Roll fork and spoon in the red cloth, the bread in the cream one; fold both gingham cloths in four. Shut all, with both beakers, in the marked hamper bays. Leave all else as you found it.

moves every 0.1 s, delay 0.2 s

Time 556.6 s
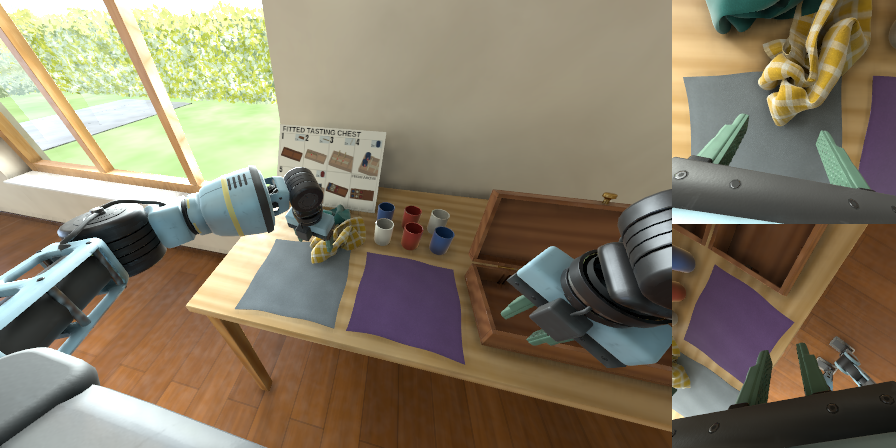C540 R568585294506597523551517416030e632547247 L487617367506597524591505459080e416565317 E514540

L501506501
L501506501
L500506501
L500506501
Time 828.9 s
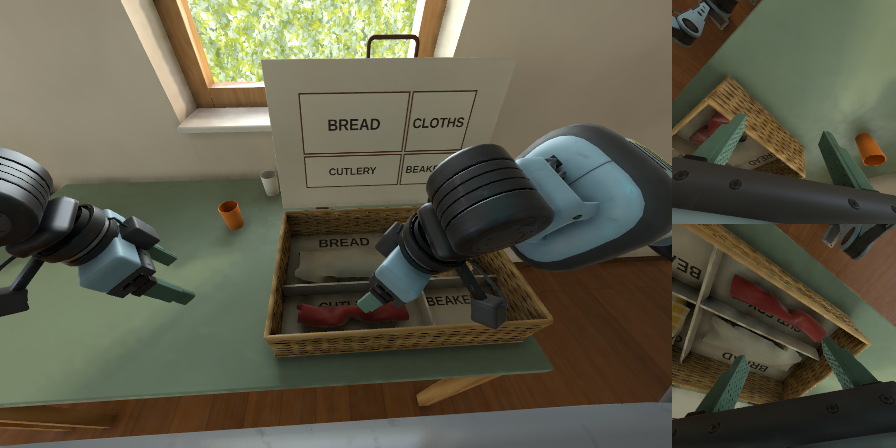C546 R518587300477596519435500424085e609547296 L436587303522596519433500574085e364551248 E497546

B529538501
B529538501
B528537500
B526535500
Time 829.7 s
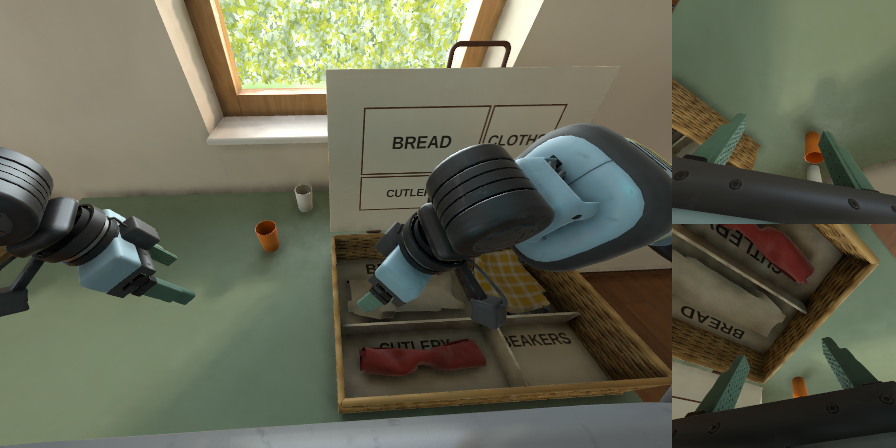C546 R518587300478596519435500424085e609547297 L436587303522596519433500574085e363551248 E497546

B516521500
B513517500
B510513500
B508510500
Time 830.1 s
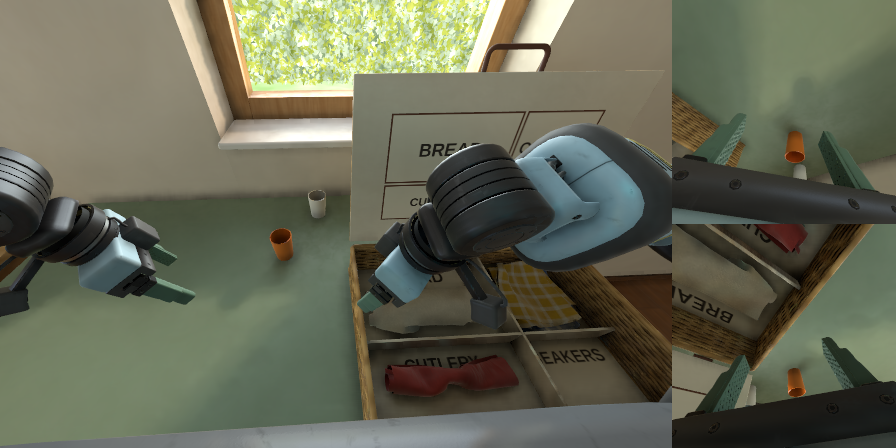C546 R518587300478596519435500424085e608547297 L436587303522596519433501574085e363551249 E497546

B505506500
hold
hold
hold
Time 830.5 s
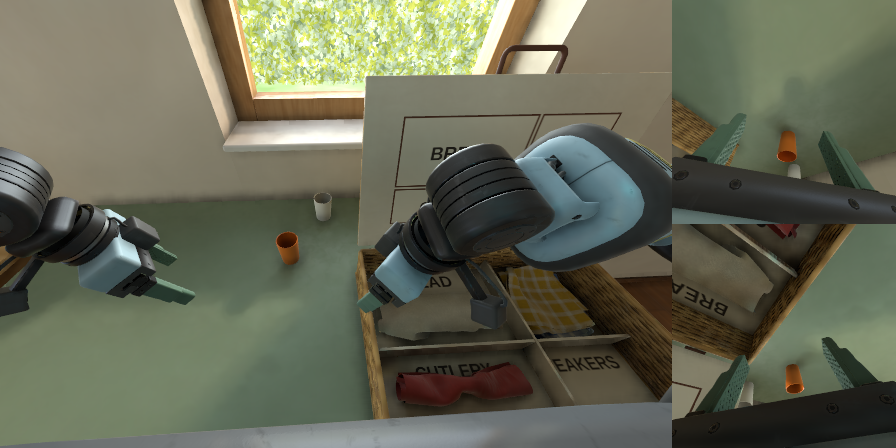C546 R518587300478596519435500424085e607547298 L436587303522596519433501574085e362551249 E497546

hold
hold
hold
hold
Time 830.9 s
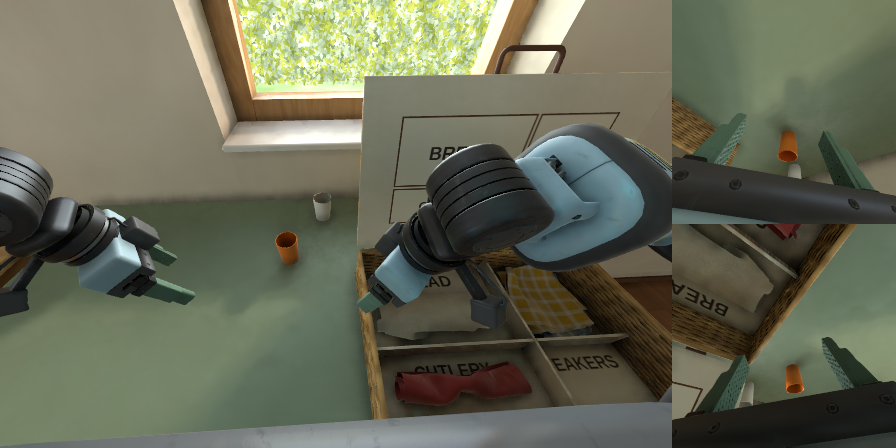C546 R518587300477596519435500424085e607547298 L436587303522596519433500574085e361551249 E497546

R494501503501502501500
R486503508501504501500
R478505512502506501500
R473506515503508502500
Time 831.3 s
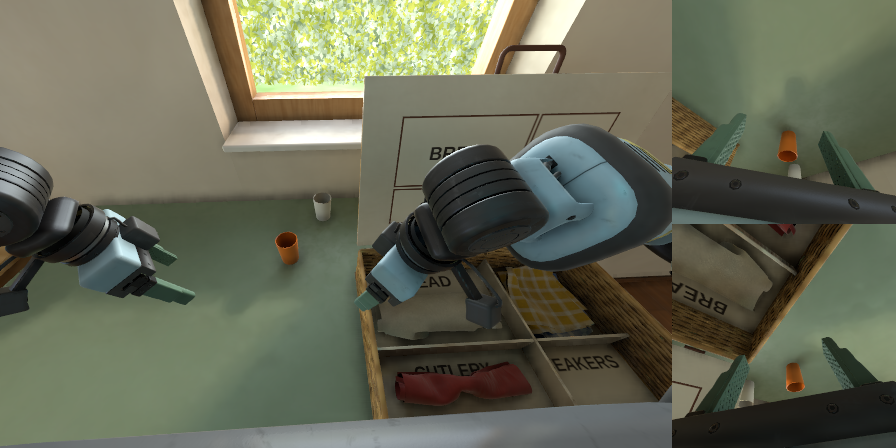C546 R517587301477595520435500424085e606548298 L436587303522596519433500574085e361551250 E497546

R471506516503509503500
R472505516503509502500
R472505516503508502500
R471506517503508503500
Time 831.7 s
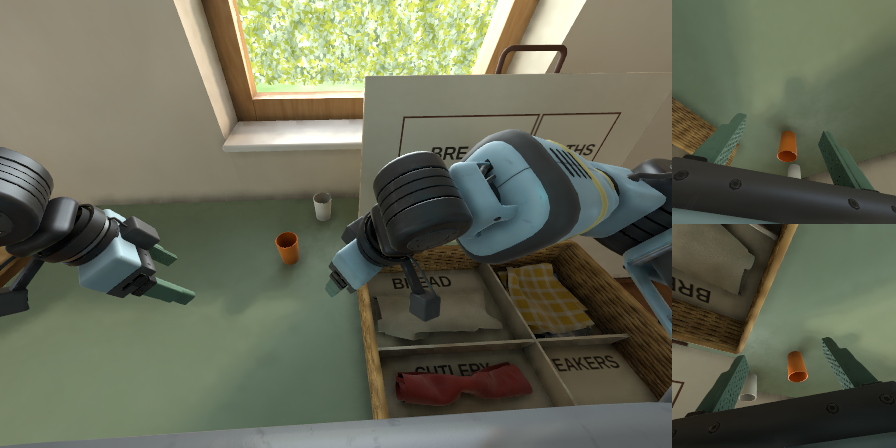C546 R505590308477594526425500433085e595549303 L436587303522596519433500574085e361551250 E497546

R471506516503508503500
R471506516503508502500e471500506
R472505516503509502500
R473506517503509503500
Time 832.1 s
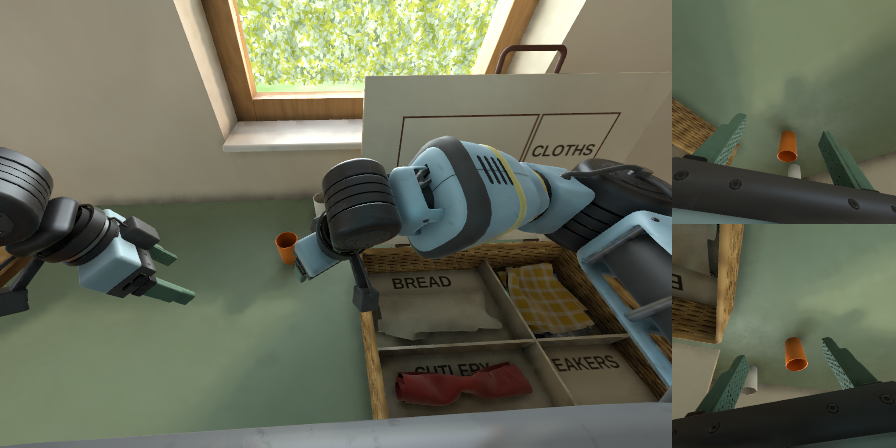C546 R492592315478592533418500443085e583551307 L436587303522596519433500574085e361551250 E497546

R477510519503507502500
R482512523503506501500
R485514525502506501500
R485515525501506501500
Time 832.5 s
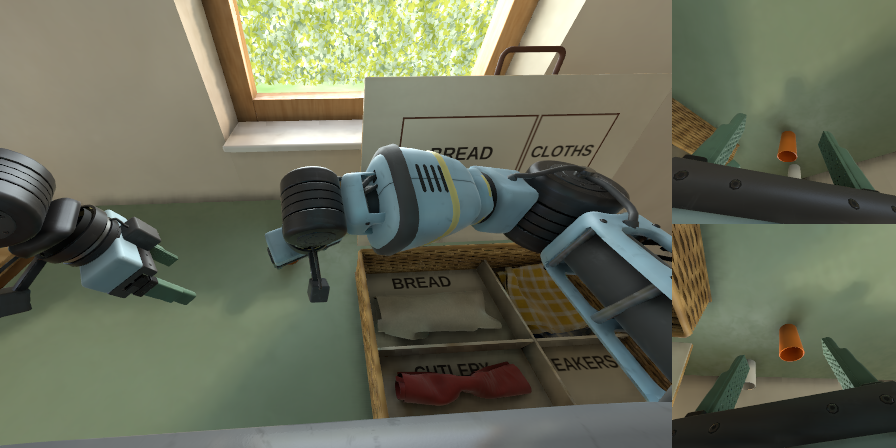C546 R482596323480590539412500453085e571552309 L436587303522596519433500574085e361551250 E497546

R485516525501506501500
R486515525502506501500e483505500
R486515525502506501500e482505499
R486514524502505501500e481507498
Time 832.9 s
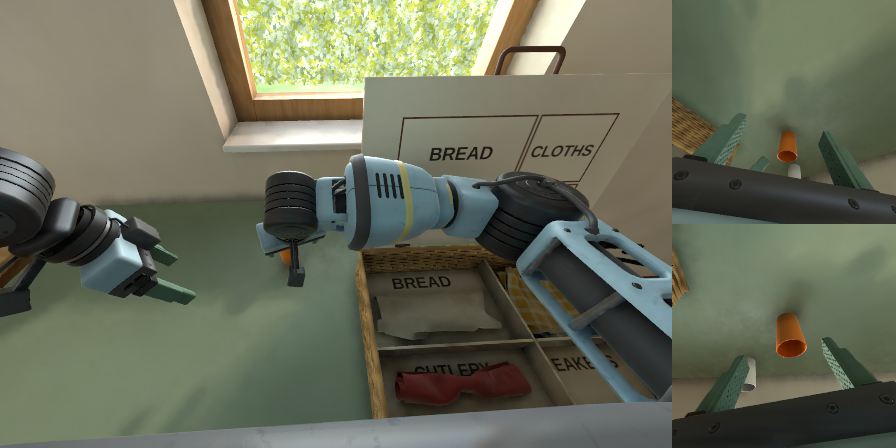C546 R476602332482589541408500461085e563556309 L436587303522596519433500574085e361551250 E497546

R488512520502504501500e483505498
R491510515501503500500
R495504509501502500500
hold
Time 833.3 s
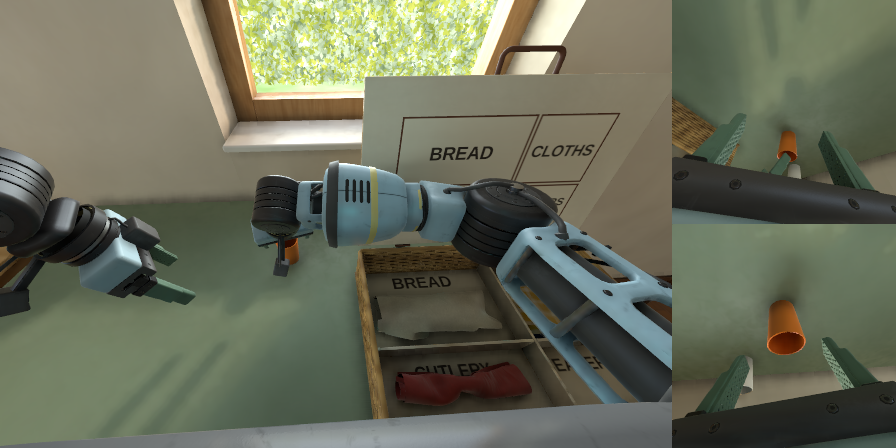C546 R470608342485588545405500468085e556558308 L436587303522596519433500574085e361551250 E497546

hold
hold
R500505502
R499510504
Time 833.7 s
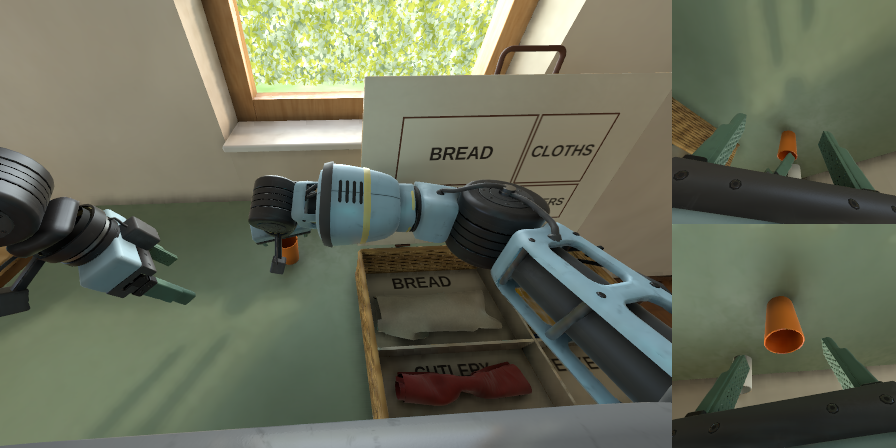C546 R469609344486588546405500470085e553559308 L436587303522596519433500574085e361551250 E497546

R497515506
R497517508
R497519508
R497519508
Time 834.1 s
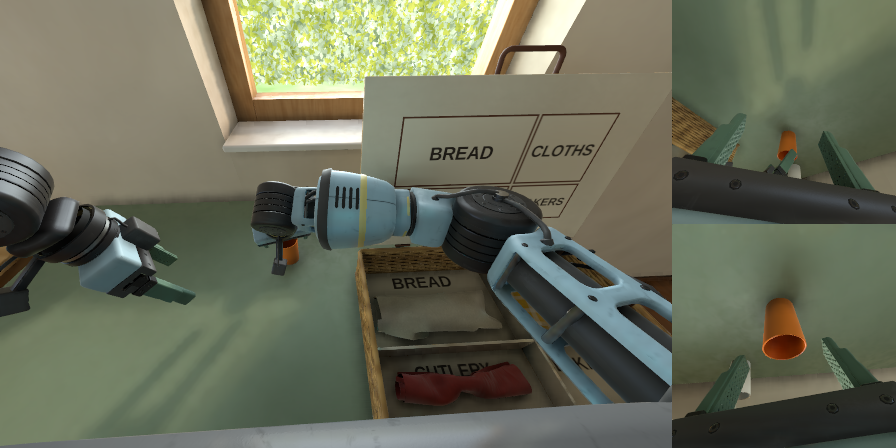C546 R468614346486588546405500470085e553561307 L436587303522596519433500574085e361551250 E497546

R497520509
R497518509499501501500
R497515507
R498512505500500500500
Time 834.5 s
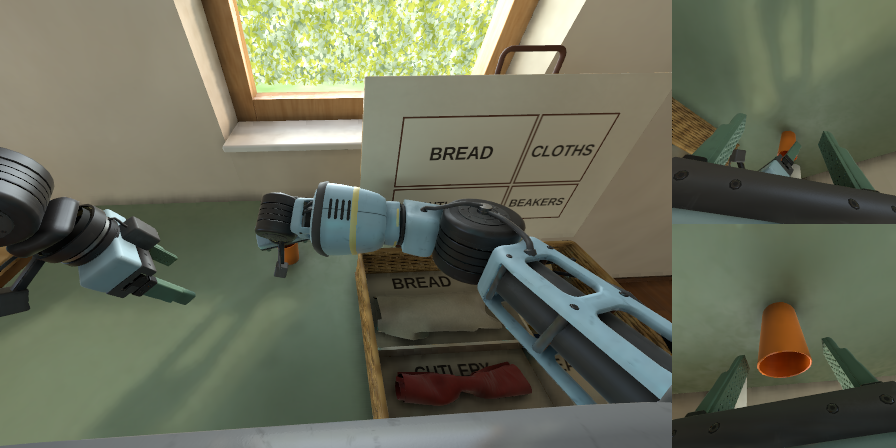C546 R467622350486588546405500470085e550565306 L436587303522596519433500574085e361551250 E497546

hold
hold
R500500500
hold
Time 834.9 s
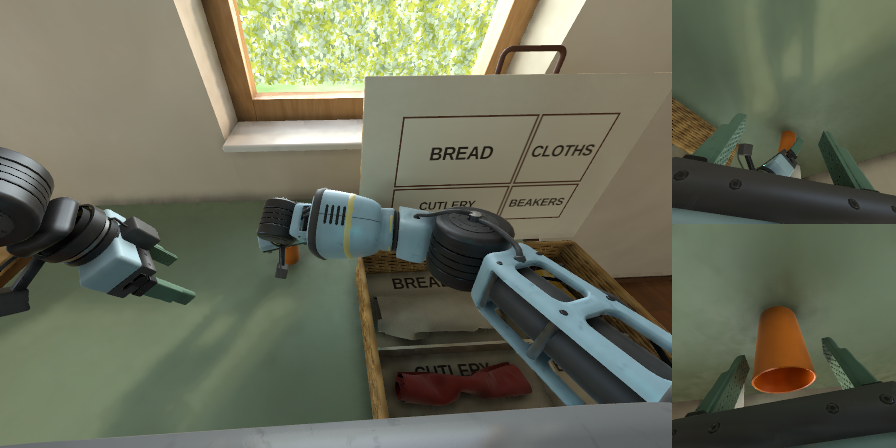C546 R466626352486588545405500470085e548568305 L436587303522596519433500574085e361551250 E497546

R500500500500500500497
R499500500500500500496
R499500501500500500497
hold
R500500500500500500497
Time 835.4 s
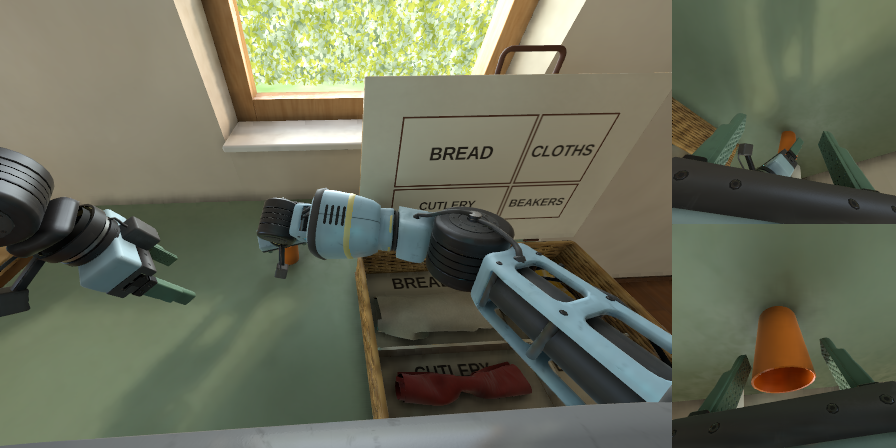C546 R466626352485588545405500470079e548568305 L436587303522596519433500574085e361551250 E497546

hold
R500500500500500500497
hold
R500500500500500500497
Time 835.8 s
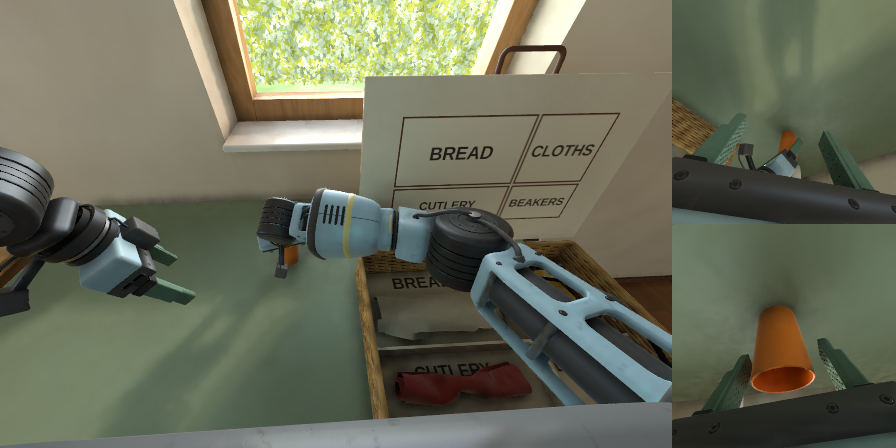C546 R466626352485588545405500470073e548568305 L436587303522596519433500574085e361551250 E497546

hold
R500500500500500500497
hold
R500500500500500500497
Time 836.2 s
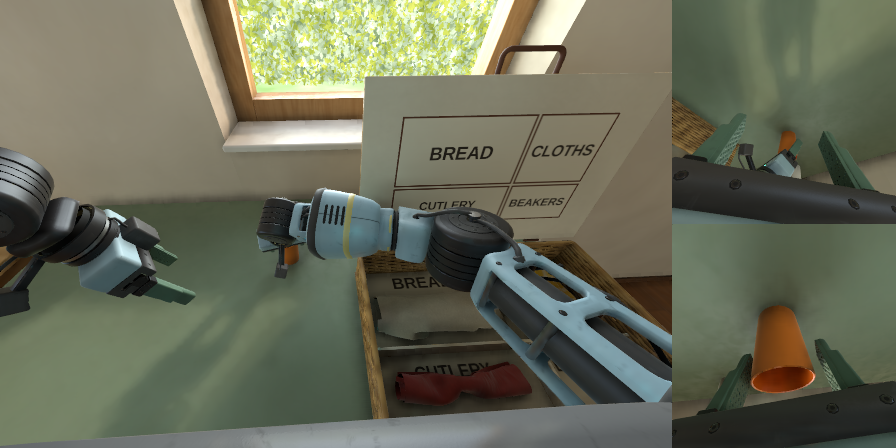C546 R466626352485588545405500470067e548568305 L436587303522596519433500574085e361551250 E497546

hold
R500500500500500500497
hold
R500500500500500500497
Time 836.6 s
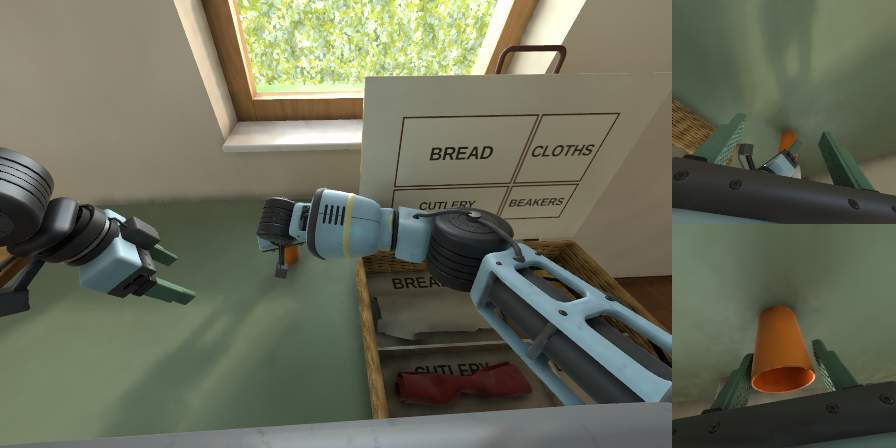C546 R466626352485588545405500470061e548568305 L436587303522596519433500574085e361551250 E497546

hold
R500500500500500500497
hold
R500500500500500500497
